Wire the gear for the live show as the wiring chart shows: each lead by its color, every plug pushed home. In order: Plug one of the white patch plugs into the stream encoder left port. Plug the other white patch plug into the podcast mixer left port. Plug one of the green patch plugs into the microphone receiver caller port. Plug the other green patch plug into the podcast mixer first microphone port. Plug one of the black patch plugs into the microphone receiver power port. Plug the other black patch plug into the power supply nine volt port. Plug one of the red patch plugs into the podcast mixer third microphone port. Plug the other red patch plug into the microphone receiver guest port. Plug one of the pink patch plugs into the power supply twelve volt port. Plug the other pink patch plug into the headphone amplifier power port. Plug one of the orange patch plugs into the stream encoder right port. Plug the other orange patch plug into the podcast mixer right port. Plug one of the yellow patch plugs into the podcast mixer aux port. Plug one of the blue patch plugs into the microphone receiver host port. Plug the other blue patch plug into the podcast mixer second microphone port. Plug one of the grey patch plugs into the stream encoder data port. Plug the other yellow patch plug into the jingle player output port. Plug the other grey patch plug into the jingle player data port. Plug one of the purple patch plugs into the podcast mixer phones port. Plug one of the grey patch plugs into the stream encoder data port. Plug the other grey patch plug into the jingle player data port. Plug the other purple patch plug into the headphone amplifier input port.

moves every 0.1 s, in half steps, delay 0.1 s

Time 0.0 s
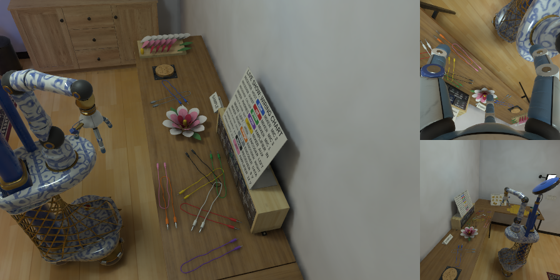C548 R398748471500600500449500586142t500418647i571541647m429541647e322701497

hold
R500494500
R500480500e500482500
R500464500e500464500
R500458500e500454500
R500462500e500458500
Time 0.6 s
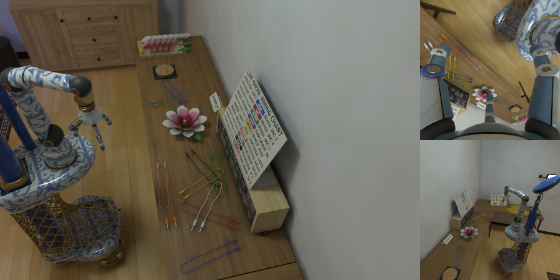C548 R398742471500600500449500586142t500418647i571541647m429541647e322695497

R500472500e500470500
hold
hold
R500500500
hold
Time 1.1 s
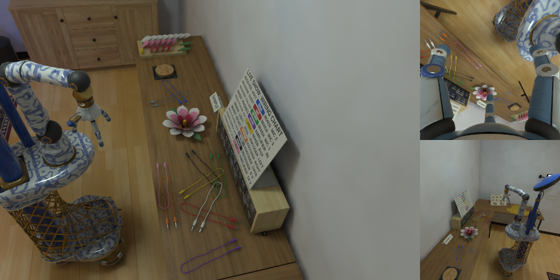C548 R398738471500600500449500586142t500418647i571541647m429541647e322691497

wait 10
B501499500
B507493500
B517484500
B527474500
B534467500
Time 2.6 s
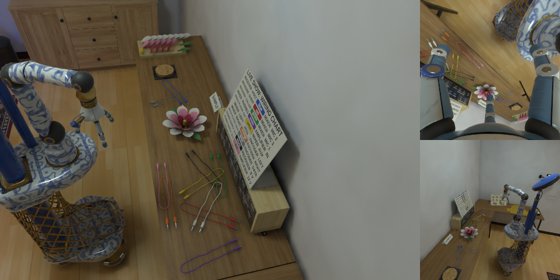C548 R407738469500600500449500586142t500418647i571541647m429541647e331691495

B540461501
B543458501
B545457501
B544458500
B540461500
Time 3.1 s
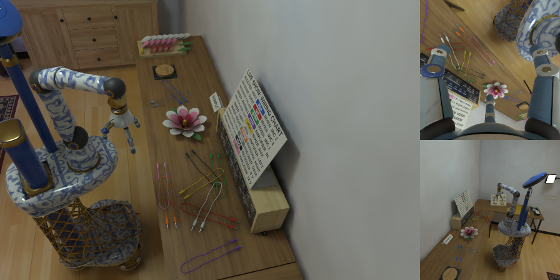C548 R437738462500600500448500586142t500418647i571541647m429541647e361691488

B533468500
B525476500
B515485500
hold
hold
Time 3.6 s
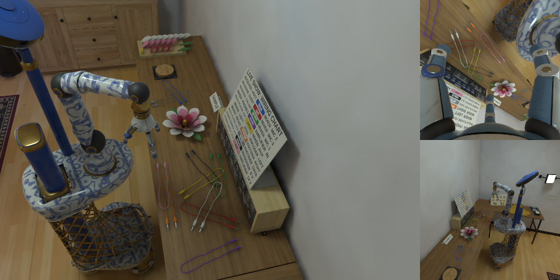C548 R452738458500600500448500586142t500418647i571541647m429541647e376691484

hold
hold
hold
hold
hold
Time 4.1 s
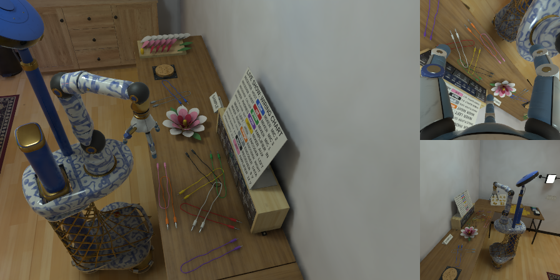C548 R452738458500600500448500586142t500418647i571541647m429541647e376691484

hold
R504504500500508500500t500504500i496498500m504498500
R506510500501516502500t500510500i492495500m508495500
R513516499500524504500t500512500i490494500m510494500
R517520499500530504500t500510500i491495500m509495500
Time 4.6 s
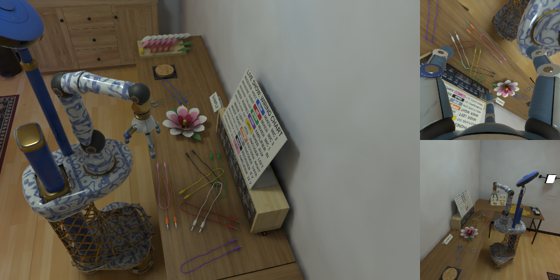C548 R453740458498600500458499591128t500428647i563536647m437536647e378691485

R518522501502536504500t500507500i491495500m509495500
R517522499502538504500t500505500i491495500m509495500
R519524499502538504500t500505500i491495500m509495500
R519524499502538504500t500506500i491495500m509495500
R519524499502538504500t500507500i491495500m509495500
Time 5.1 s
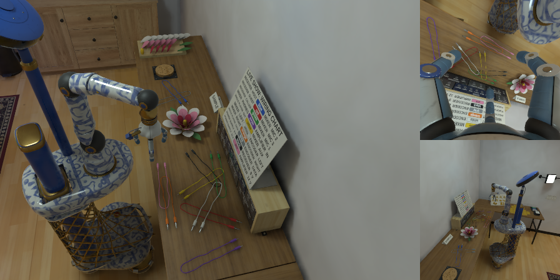C548 R458746458495600502490497599101t500438647i549529647m451529647e385691485

R519524499502538504500t500508500i492495500m508495500
R519524499502538504500t500508500i496498500m504498500
R519524499503540503500t500508500i497498500m503498500
R519524499503538503500t500500499i495497499m505497499
R519522499503538503500t500510499i481489496m519489496
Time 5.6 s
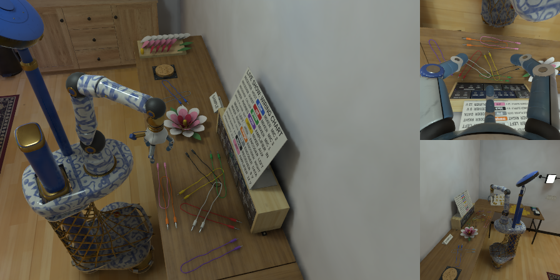C548 R462753458493600507526495597081t500449647i541524647m459524647e392691485

R519522499503538503500t500503500i501500500m499500500
R518524497503538501500
R521524498503538501500
R521524498505538502500i504503500
R521524498505538502500i501501500m499501500
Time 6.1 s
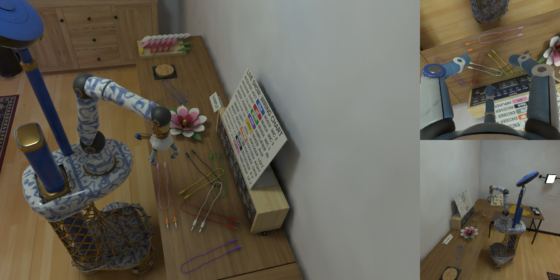C548 R468759457494599512558493581079t500452647i541524647m459523647e398692484

R518524497504538500500
R518524497504540500500
R519522499504540500500
R521522498504538500500
R521524498504538498500
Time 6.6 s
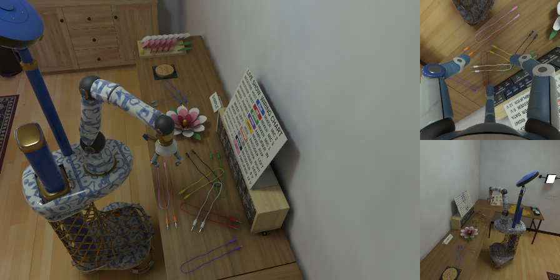C548 R473766457498598518583491556079t500452647i541524647m459524647e403693484

R518524497504538498500
R518524497504538498500
R520524496504538498500
R520524496504538498500
R519524499506538498500
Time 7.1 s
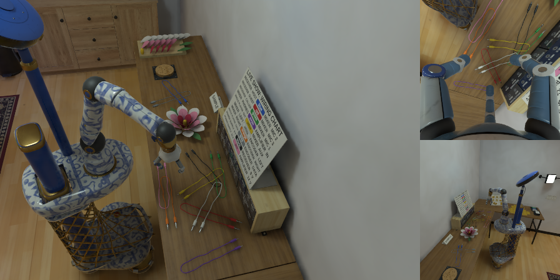C548 R478772456506598521597489524079t500452647i541524647m459524647e406694484

R518524497506538498500
R520522496504538498500
R520522496503538497500
R518524497503540497500
R518524497503540497500
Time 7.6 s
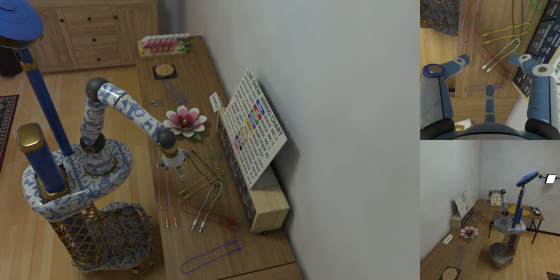C548 R484778455515597521598487488079t500452647i541524647m459524647e408694484

R518524497503538497500
R520524496503538497500
R517524495502538495500
R517522495502538495500
R518522497502538495500
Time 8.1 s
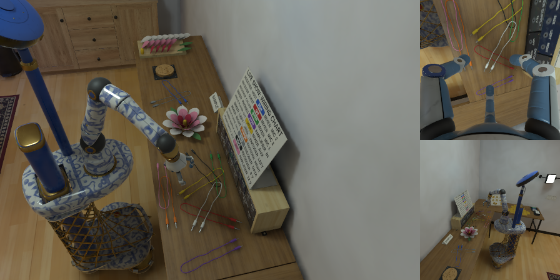C548 R489785454524596516588485454079t500452647i541524647m459524647e409695484

R518524497502538495500
R518524497502538495500
R517522495502538495500
R517524495500540496500
R518524497500540496500
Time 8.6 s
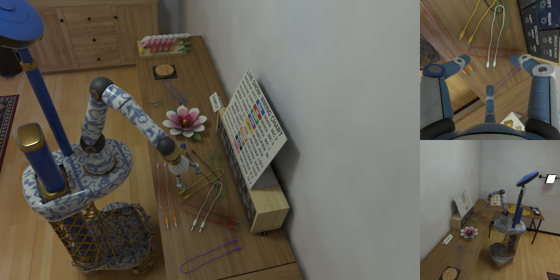C548 R494791452533594508566484426080t500452647i541524647m459524647e411695486

R518524497500538496500
R518524497500538496500
R517524495500538494500
R518524497498538494500
R516524497498538494500
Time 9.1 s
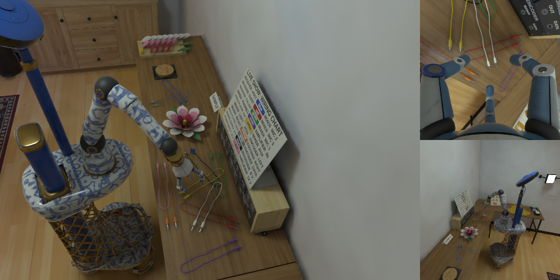C548 R499798451537593496535481408080t500452647i541524647m459524647e415697489

R518524497498538496500
R517524495498538496500
R516524496498538494500
R516524497498540494500
R516522497498540496500
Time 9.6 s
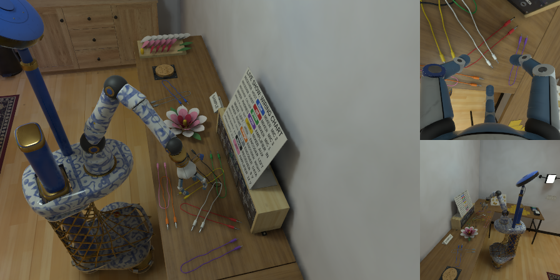C548 R503804450537591481501480402080t500452647i541524647m459524647e423701497

R518524497497538497500
R518524497496538495500
R516524496496538495500
R516524496497540497500
R516526497495538498500
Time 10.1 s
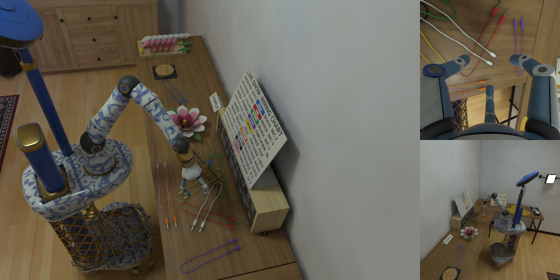C548 R507810448530589467466478409080t500452647i541524647m459524647e433710510

R518526497495538498500
R516524497495538498500
R516524497495540498500
R516526497495538498500
R516526497495538498500
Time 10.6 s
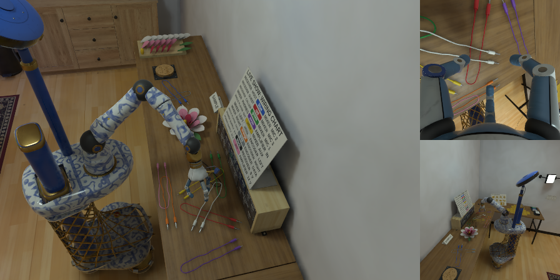C548 R512817447518587455436475427080t500452647i541524647m459524647e444727523

R516524497495538498500
R516524497496538500500
R516524497496538500500
R517524495496538500500
R516524497496538500500
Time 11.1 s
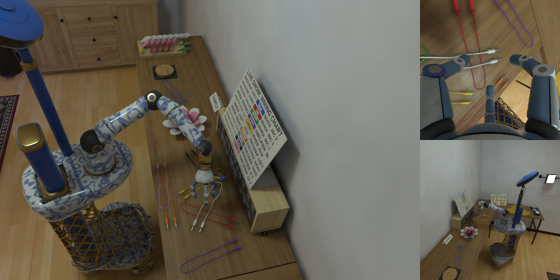C548 R516823446501585448415474455080t500452647i541524647m459524647e453746526

R516524496496538500500
R516528496494538500500
R514532492494538502500
R507546480496532502500
R499558468498522501500
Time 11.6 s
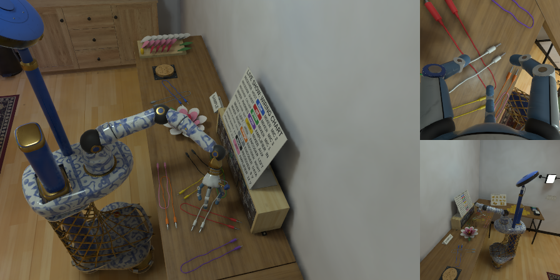C548 R519832444482583446405471487080t500452647i541524647m459524647e461762519

R493554468499512498500
R492540475
R495520487
hold
hold
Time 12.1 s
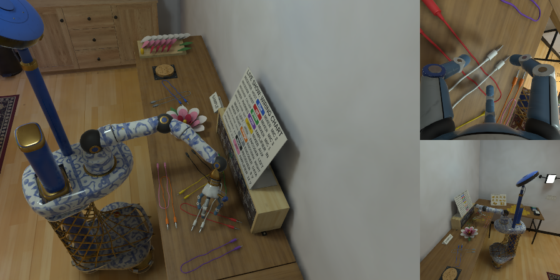C548 R517841439480582447404472492080t500452647i541524647m459524647e464767514

hold
R500500500
R498500496
R496500480498500494500e498504505
R493500462495498487500
R488500444493498479500
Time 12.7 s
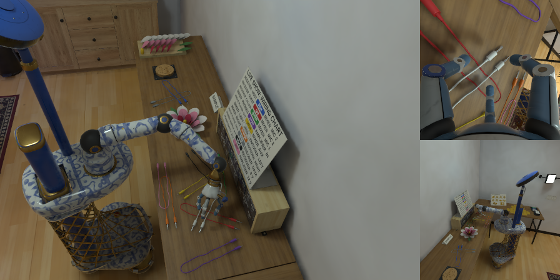C548 R517841436482582446404474492080t500452647i541524647m459524647e463768515

R485500433492498475500
R488508444492498482500
R492516466495498489500
R497514484
hold
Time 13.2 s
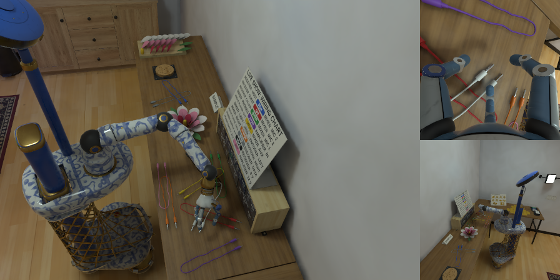C548 R514843423496581442401489492080t500452647i541524647m459524647e463766515

R500500500499500498500
hold
hold
hold
R500504500
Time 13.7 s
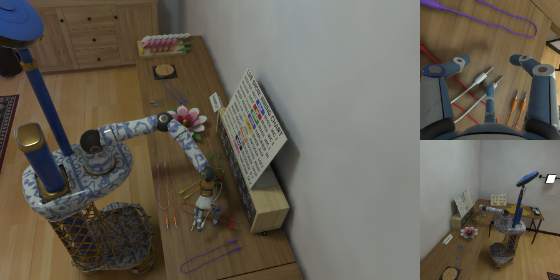C548 R514843423496581442401490491080t500452647i541524647m459524647e463766515

R500510500
R500512500
R500512500
R500510500
R500510500
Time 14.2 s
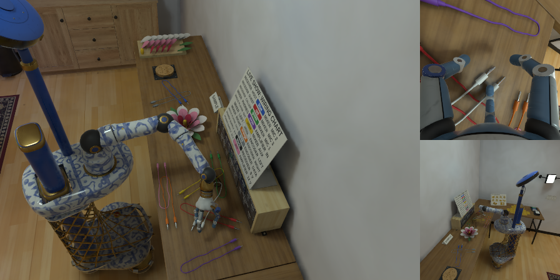C548 R514846423496581442401489492079t500452647i541524647m459524647e463768515

R500512500
R500498500
Rm496502500
hold
hold
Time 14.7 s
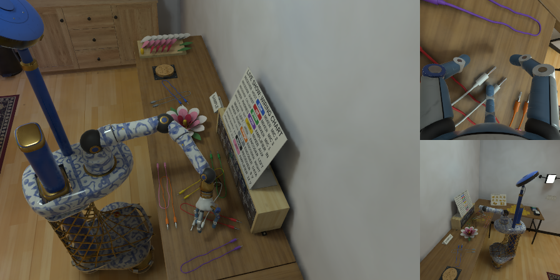C548 R514846423496581442401489492080t500452647i541524647m459524647e464768515

Rm499500500
hold
R498500501
R487500505
R476502510498500501500
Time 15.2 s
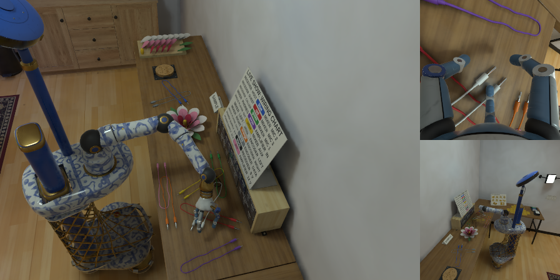C548 R514846423497581442401490491079t500452647i541524647m459524646e463767516

R468502511
R468502511
R469502509500500500500
R473500509m497502500
hold
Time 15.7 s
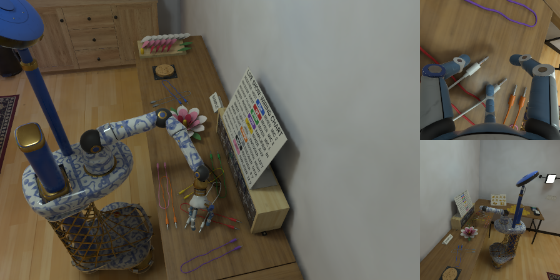C548 R506846426497581441401489491078t500452647i541524647m460523646e461764521

hold
R500502500m497502501
Rm496502501
hold
hold
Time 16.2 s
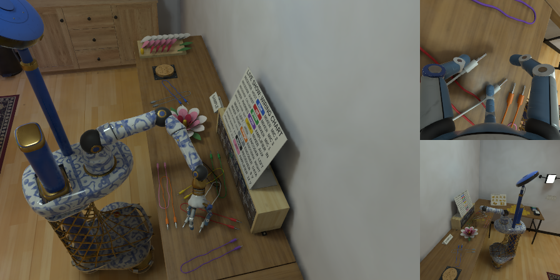C548 R505846426496581441401489491079t500452647i541524647m460524647e461764521

hold
Rm495502500
hold
hold
hold
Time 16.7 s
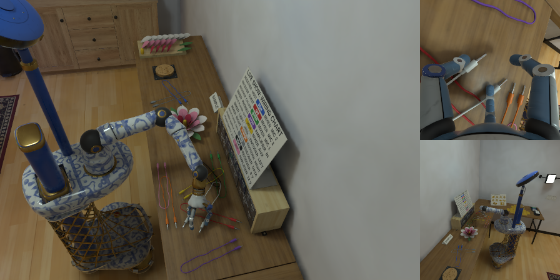C548 R505846426496581441401489491079t500452647i541524647m460524647e461764521

Rm495502500
Rm494502500
R503500501500500500500t500503500i497498500m501499499
R510498504502500506500t500509495i492496494m507496493
R518496507504500509500t500512490i490494490m510494490
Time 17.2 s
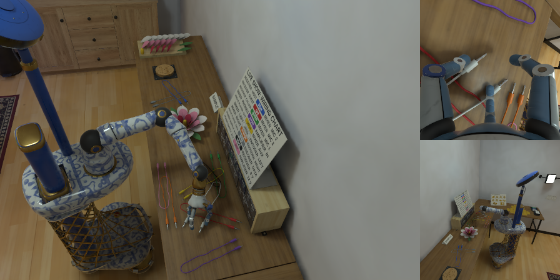C548 R506846427495581442401488491072t500456646i538522646m462522645e461764521

R522494506503500512500t500511488i490494487m511494488
R520494507503500512500t500511491i490494491m510494492
R520496507505500511500t500508495i490494495m510494495
R518500507505502511500i491495499m509495498
R516504506504502509500t500503499i495497499m505497499
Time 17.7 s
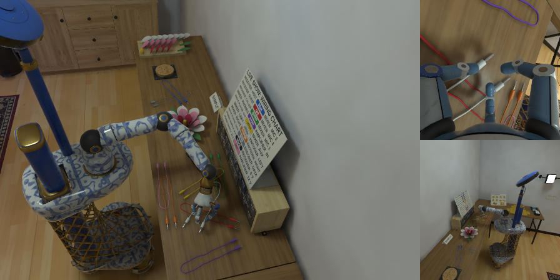C548 R511845429486582445403477491036t500472633i522513633m478513633e463767515

R513506505503500507500t500503500i497498500m503498500
R510506504503500507500t500505500
R508506503502500506500t500502498i493496497m507496497
R506508500t500502500i499500500m501500500
R504508500503500501500t500503499i496498498m504498498
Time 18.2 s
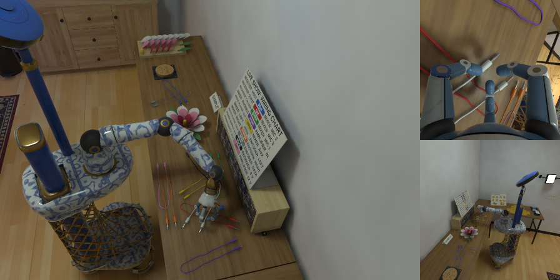C548 R514847430481582446404472491024t500476632i516509631m484509631e465770511

R503508501t500502501i503502501m497502501
R500508500500500500500
R498508501
R500508500
hold
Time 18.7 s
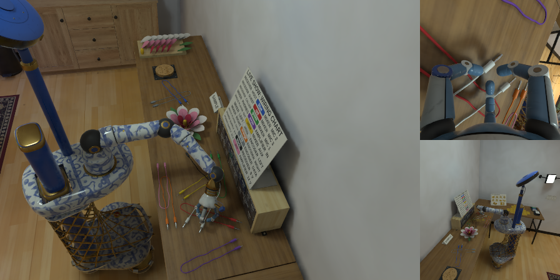C548 R514850430481582447404472491027t500478633i519511632m481511632e465772511

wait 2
R498500501
R500504500
R500508500
R500510500
R500510500
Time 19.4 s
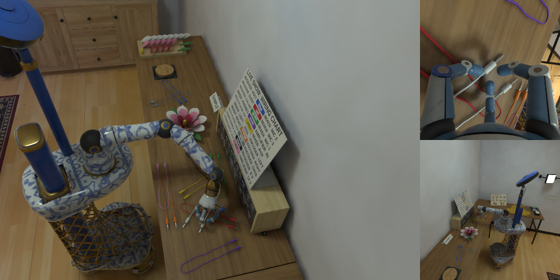C548 R514851430481583447404472491027t500478633i519511632m481511632e465773510

R500508500
R500508500
R500508500
R500510500
R500510500
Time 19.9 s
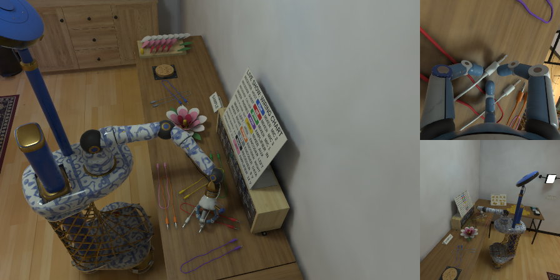C548 R514854430481583447404472491027t500478633i519511632m481511632e465774510

R500510500
R500500500
Rm499499501
Rt500499500
hold
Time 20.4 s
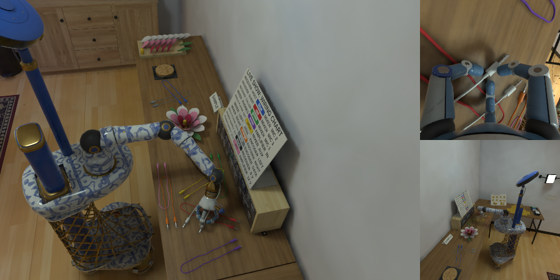C548 R514854430481583447404472491027t500479632i519511632m481511632e465774510

hold
R500500500
Rt500503500i498499500m503498500
R500504500t500505500i496498500m504497500
R500506500m504497500
R499506498t500504500i496498500m504497499
R497506499t500504500i496498500m504497499
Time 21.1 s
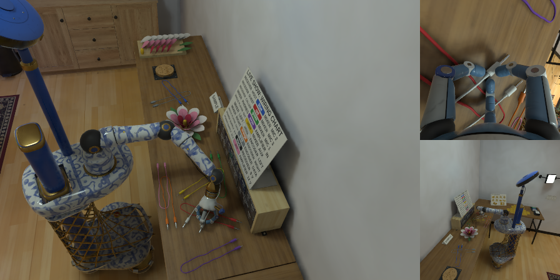C548 R514854430481583447404472491018t500483632i515509632m485509633e465774510

R497506499i496498500m504497500
R498506501t500504500i496497500m504497500
R500508500t500504500i501500500m504498500
R500508500t500504500m504497500
Rt500500499i499499499m501499499
